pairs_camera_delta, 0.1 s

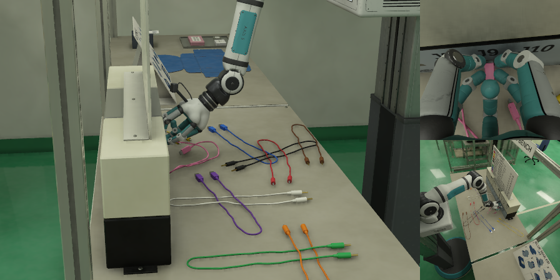R -128 -5 1871, -75 66 9, 48 44 76, 23, tips 0 -24 146, 23 -7 146, 9 9 145, 13 -17 93, -14 -4 145. Base. Camera 716, 0 -94 -35

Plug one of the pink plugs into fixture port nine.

position x=-2 y=+0 z=-1 rotation rx=+0.0 ry=-0.1 rz=+0.2 grip=-15 thumb thumb_x=+0 thumb_y=+0 thumb_z=+0 index index_x=+0 index_y=+0 index_z=+0 middle middle_x=-10 middle_y=-9 middle_z=-7 ring ring_x=+0 ring_y=+0 ring_z=+0 little little_x=+12 little_y=+4 little_z=-7 | base forward=+0 left=+0 turn_left=+0.0
